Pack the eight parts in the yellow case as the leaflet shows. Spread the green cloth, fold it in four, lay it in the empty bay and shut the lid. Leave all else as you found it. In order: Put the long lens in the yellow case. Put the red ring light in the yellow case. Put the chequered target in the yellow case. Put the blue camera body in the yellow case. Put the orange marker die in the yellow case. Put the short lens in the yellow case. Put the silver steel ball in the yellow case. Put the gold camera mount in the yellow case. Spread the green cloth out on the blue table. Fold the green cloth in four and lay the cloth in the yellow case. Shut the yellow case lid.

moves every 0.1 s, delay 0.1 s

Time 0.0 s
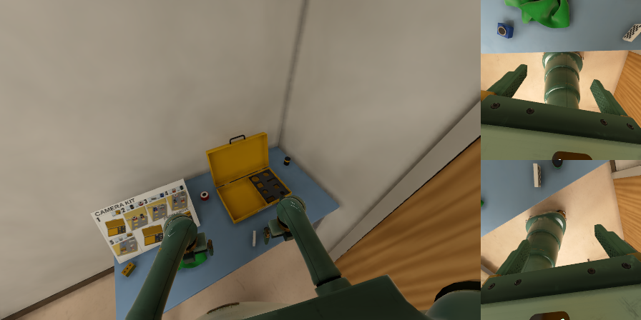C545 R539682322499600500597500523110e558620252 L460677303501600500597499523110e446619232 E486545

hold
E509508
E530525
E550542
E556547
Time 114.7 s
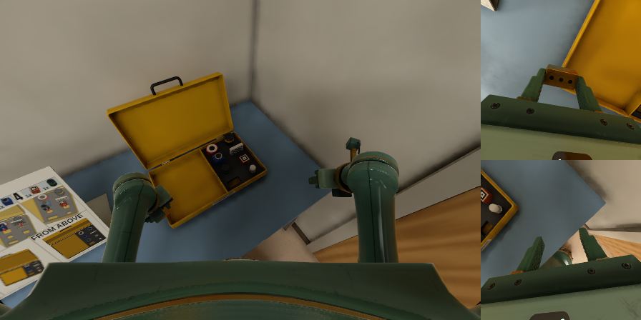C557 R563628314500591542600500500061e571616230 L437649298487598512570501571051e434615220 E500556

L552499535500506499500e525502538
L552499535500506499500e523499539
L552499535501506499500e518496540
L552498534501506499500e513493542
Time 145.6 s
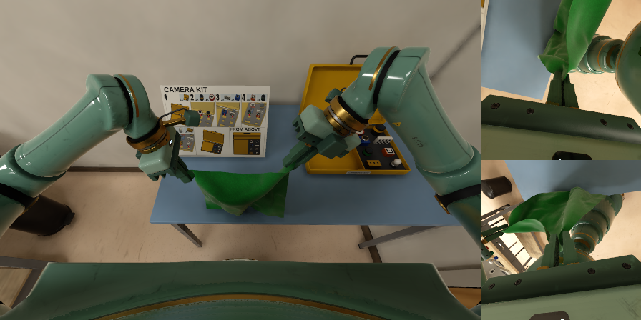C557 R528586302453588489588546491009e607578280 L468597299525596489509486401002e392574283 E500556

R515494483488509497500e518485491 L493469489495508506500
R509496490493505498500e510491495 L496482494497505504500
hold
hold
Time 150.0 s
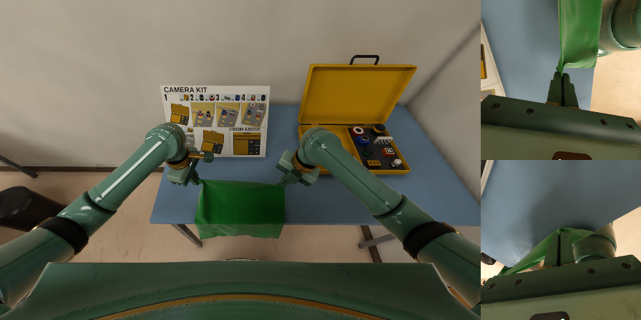C557 R535642320478597503584521449002e594601264 L464642321514599501471505404002e409601267 E500556

R500524539508507497500 L500524540512505503500
R501524540508507497500 L500523540512506503500
R501524540508506497500 L500523539512506502500
R501524539508506497500 L500523539513505502500
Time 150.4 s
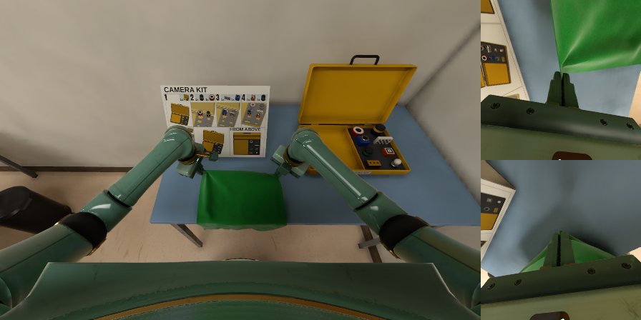C557 R536653337483598514580522444002e585603268 L464653338510598515463518409002e416603270 E500556

R501524539509507498500 L501523540513505503500
R501522538508507498500 L501522539512505503500
R501518533507505498500 L501518533510505502500
R500513526506504498500 L500513525508504501500
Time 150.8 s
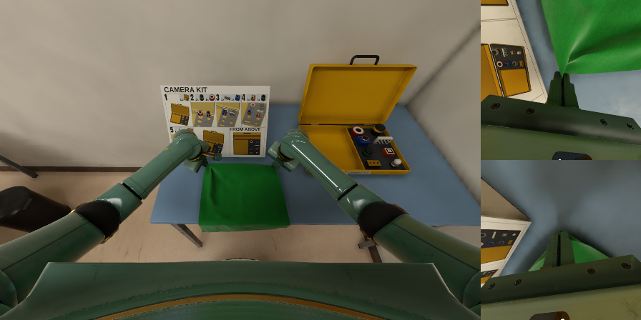C557 R536665354490596526575525438002e574601277 L464665355508595531455531417002e424600277 E500556

R500507515 L499506515505502501500
L500500506
hold
hold
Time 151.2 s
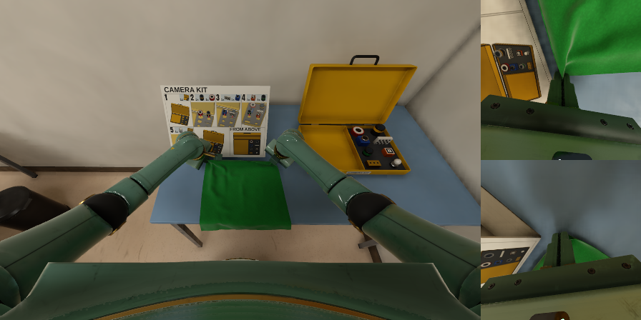C556 R536668360492595530574526438003e571600279 L464668360508593536452535420002e426599279 E500556

hold
hold
L500499501
hold
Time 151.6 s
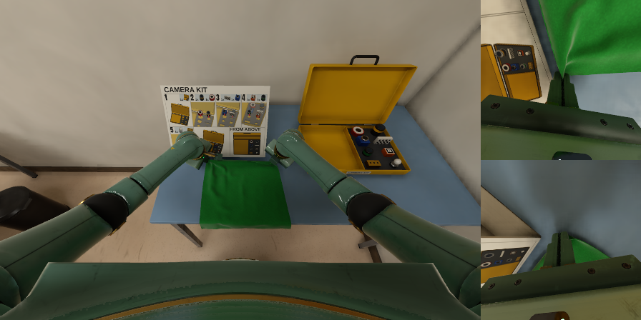C557 R536668360492595530574526438003e571600279 L464668361508593536452535420002e426599279 E500556

hold
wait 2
R501500502 L500499501501499500500
R502500507496497499500 L500498502501493500500
R502499512491493498500 L500497502500487499500
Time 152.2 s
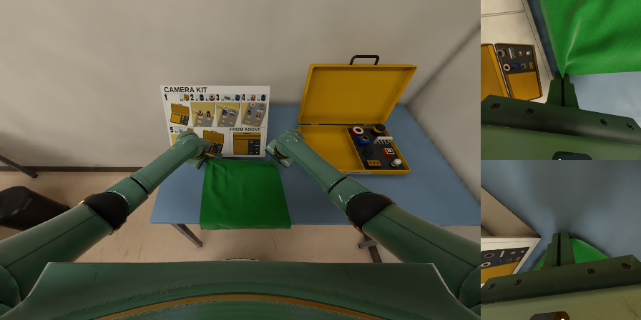C556 R536668360492595530574526438003e570598281 L464667361507593537454536419002e426599279 E500556

R502497514489492497500 L499496503500485499500
R502496513490493497516 L499496503500487500516
R502496507494495498500 L500497501500492500500
R500497502
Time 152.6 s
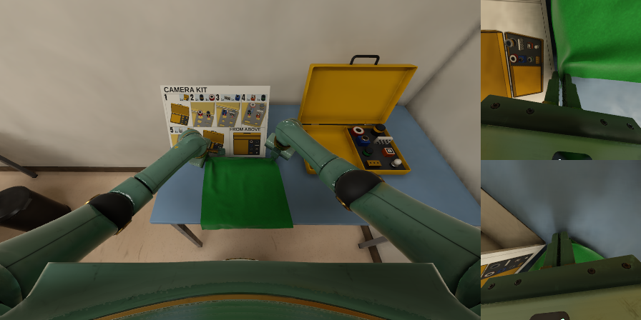C557 R537667365493599515581515444019e561588292 L464666362501593537470536412018e429600279 E500556

hold
hold
hold
hold
hold
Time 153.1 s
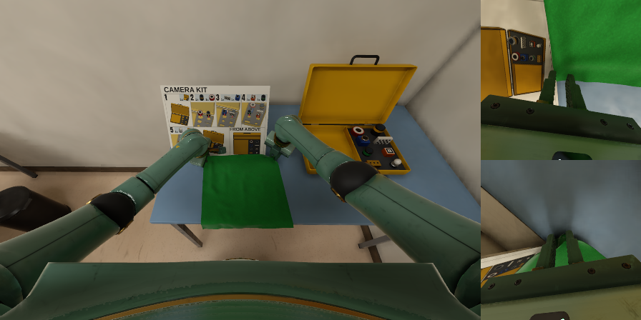C557 R537667365493599514582514444018e561588292 L464666362501593537471536411018e429600279 E500556

hold
L500500499
hold
L500499499
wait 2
R501488498 L500490495
R502476494500497500503 L500480489500499500503
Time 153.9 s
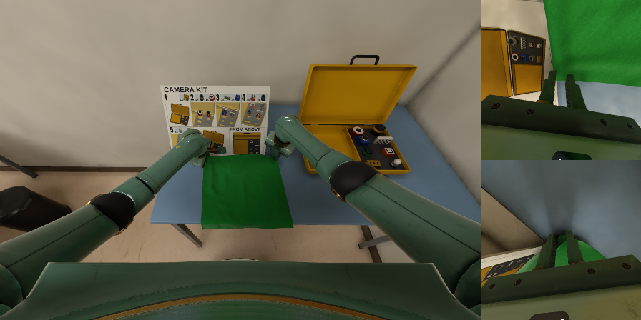C557 R537667365493599514582514444018e561588292 L464666362501593538471536411018e429600279 E500556

R503472486500486499500 L500476481497497500500
R502476479499474498506 L500477472494495499511
R502485475499465497500 L500484459488491498500
R501493474499461496503e523506489 L501492448483488498508
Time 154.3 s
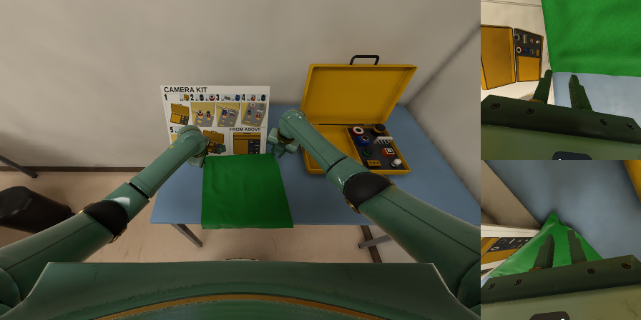C557 R538656359492599512594512467024e572594285 L464656352500595532477531408030e425604272 E500556

R501497473499460496500e521504491 L502495445481487498500
R502498474499460497503 L502496449482488498504
R502498474499460497500 L501497460485490499500
R501499473499459496503 L501499471489493499500
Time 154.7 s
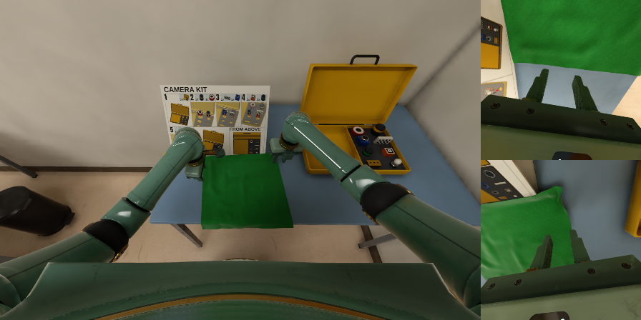C557 R538654350491599508598507517031e579595282 L464653333500599511492511401042e427608265 E500556

R501499474499459496500 L500499484494496500500
R501499474499460496504
R502499474499460497500 L500500499
R502498475499460497503 L500500499499500500500
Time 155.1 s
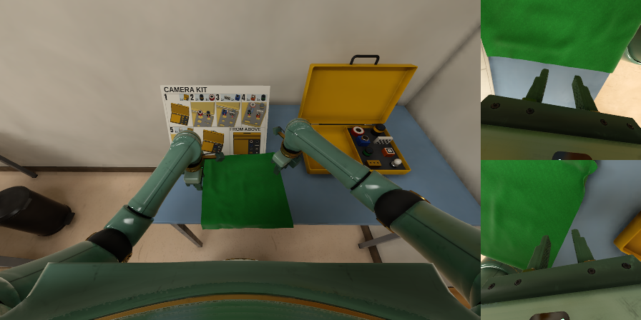C557 R539654339494600504572502569038e585596278 L464653325500600501499501400042e429609262 E500556

R502498475499460496500 L500500499
R502499476499462496500
R502499480499469497500
R501499485499477498500
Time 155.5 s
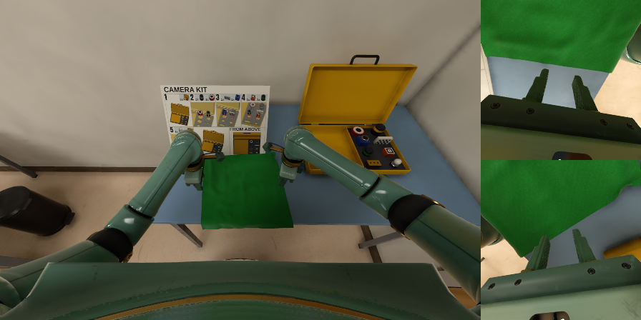C557 R540653328498600501523500597041e591595276 L464653325500600500499500400042e429609263 E500556

R501500492499488499500
hold
hold
hold
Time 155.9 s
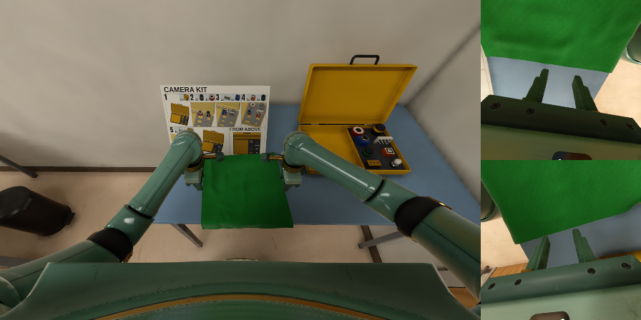C557 R540653324500600500501500600041e593595275 L464653325500600500499500400042e429609263 E500556

hold
hold
R500504503500499500500 L501505500500498500500
R501512510500497500500 L504514501500496500500
R502521516501495500500 L505523501500495499500
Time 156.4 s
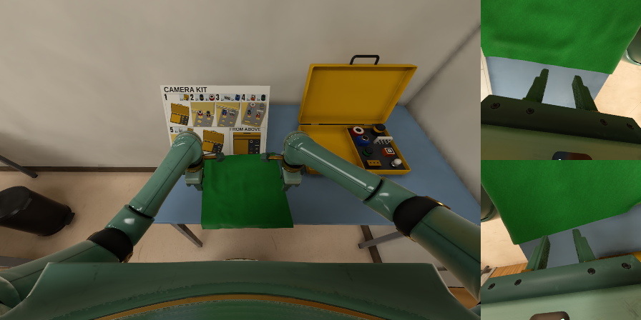C556 R540655327500600499499501600041e591595276 L465656325500600500502500400042e430609263 E500556

R503527519501494500500 L505528501500495499500
R502528516501495500500 L504528500500496500500
R501525509501497500500 L503523500
R501518503 L501516500
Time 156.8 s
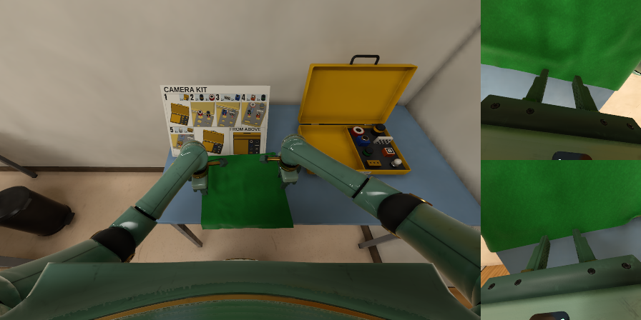C557 R541666333500600500493500600041e586596277 L467666326500600499508499400042e431609263 E500556

R500510500 L500508500
R500504500 L500504500
R500502500 L500502499
R500502500 L500502499
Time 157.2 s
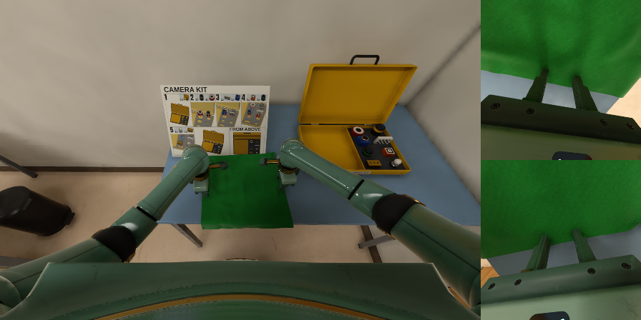C557 R541670333500600500493500600041e584597277 L467670326500600500507500400042e431609263 E500556

R500502499 L500502499
R500502499 L500502499
hold
R500502500500500500493 L500502499500500500493
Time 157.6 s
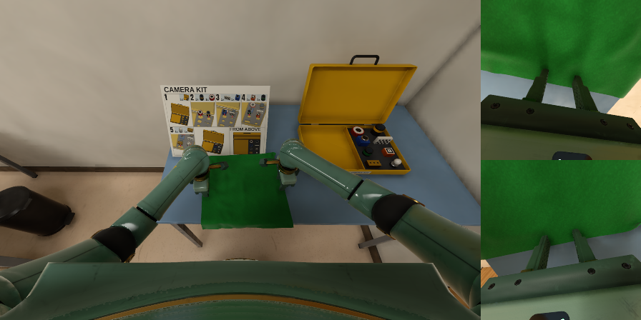C556 R541670333500600501493499600040e584598277 L467670326500600500507500400042e431609263 E500556

hold
R500502499500500500493 L500502500500500500493
hold
R500502500500500500493 L500502500500500500493
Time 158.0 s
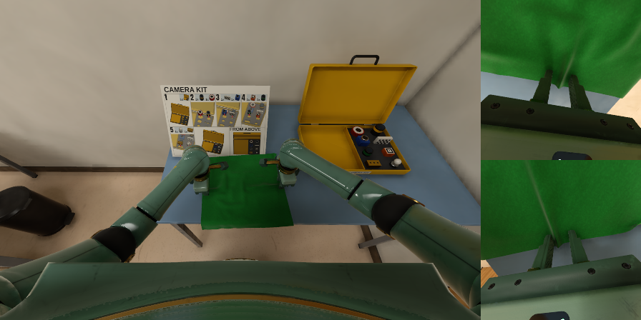C556 R541670333500600501492499600027e584598277 L467670326500600500507500400029e431609263 E500556

hold
R500502500500500500493 L500502499500500500493
hold
R500501500500500500495 L500502499499500500494
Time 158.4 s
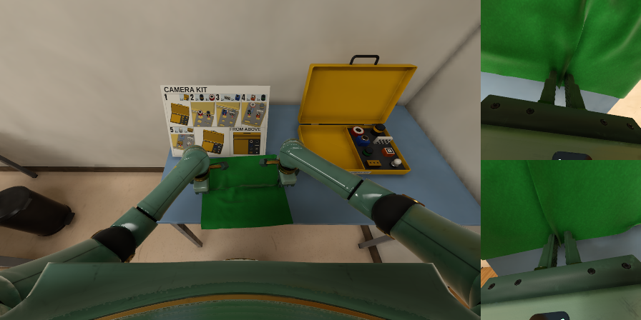C556 R541670333500600501492499600014e584598277 L467670326500600500507500400016e431609263 E500556

hold
R500502500500500500497 L500502500500499500497
hold
R501501500500500500497 L500502499500500500497
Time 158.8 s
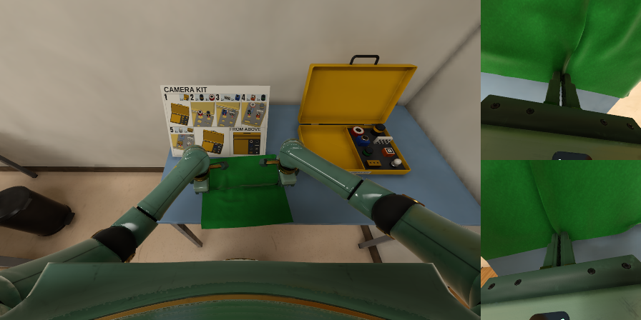C556 R541670333500600501492499600003e584598277 L467670326500600500508500400006e431609263 E500556

hold
R500502500
R500502499500500500504
hold
L500502500500500500504
hold
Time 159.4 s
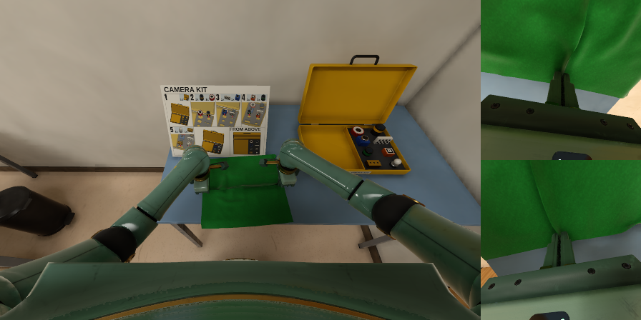C556 R541670333500600501492499600003e584598277 L467670326500600500508500400002e431609263 E500556

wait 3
R500490501499502506500 L500490505500501494500
R499476502499504512500 L500478510500502488500
R499464505499506517500 L499466516500502484500
R498458508499506520500 L500461519501502482500
